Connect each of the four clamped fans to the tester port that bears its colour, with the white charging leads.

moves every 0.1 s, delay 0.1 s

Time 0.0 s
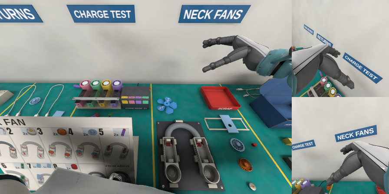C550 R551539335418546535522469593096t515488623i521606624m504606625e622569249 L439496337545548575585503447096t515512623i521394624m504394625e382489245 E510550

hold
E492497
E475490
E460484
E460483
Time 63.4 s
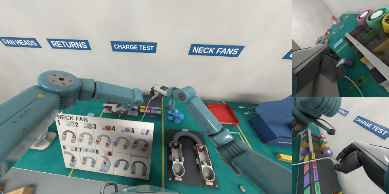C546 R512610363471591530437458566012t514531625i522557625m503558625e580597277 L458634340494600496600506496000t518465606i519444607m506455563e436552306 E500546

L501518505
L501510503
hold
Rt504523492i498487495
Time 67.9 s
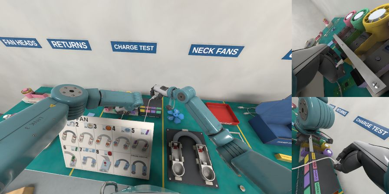C546 R512610364471591531437458566012t514531625i520558625m503558625e580597277 L460641349497600501599503485000t516464606i519444608m506455563e438558305 E500546

L501500501t505488494i503513491
Lt504490495i502512492
Lt504491496i503511493
Lt503492497i501510494
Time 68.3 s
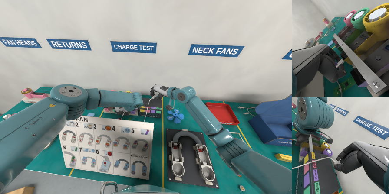C546 R512610364471591530437458566012t514531625i520558625m503558625e580597277 L460642348497600501599503485001t518465606i521444608m506455562e437558305 E500546

L501499503
Lt503492497i502509495
Li502508495
Lt502494498i501506497
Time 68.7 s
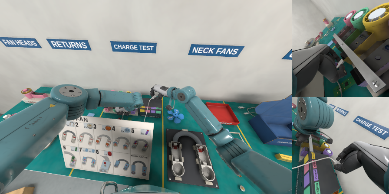C546 R512610364471591530437458566012t514531625i520558625m503558625e580597277 L460641348497600501599503485002t519466607i519444608m506455562e437558305 E500546

Lt500498499i500502499
Lt499500500i499500500
Lt500501500i500499500
Lt501502500i500498500
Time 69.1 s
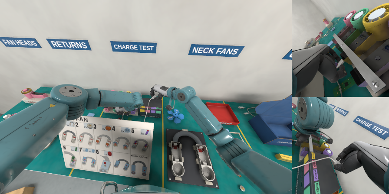C546 R512610364471591530437458566012t514531625i520558625m503558625e580597277 L460641349497600501599503485004t518467607i518442609m506455562e438558305 E500546

Lt501503500i500498499
Lt500504499i499497499
hold
Lt499500500i500497500m500501503
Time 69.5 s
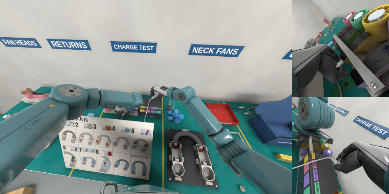C546 R512610364471591530437458566012t514531625i520558625m503558625e580597277 L460641349497600501599503485010t518471606i518439608m506455562e438558305 E500546

Lm500502507
Lt500498500m500502508
Lt500498500m500501507
Lm500500505
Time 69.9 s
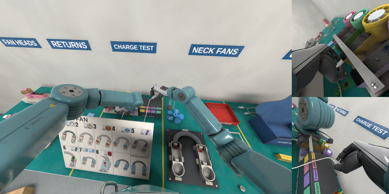C546 R512610364471591530437458566012t514531625i520558625m503558625e580597277 L460641349497600501599503485007t518469607i518437608m506457570e438558305 E500546

Lm500500504
hold
L500500499
L499500495
L499499491
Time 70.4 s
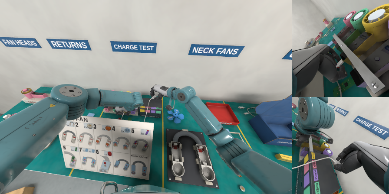C546 R512610364471591530437458566012t514531625i520558625m503558625e580597277 L460641348497600501599503485007t518469607i518437608m506457574e437558305 E500546

L499499490
L499499492
L499499495
hold
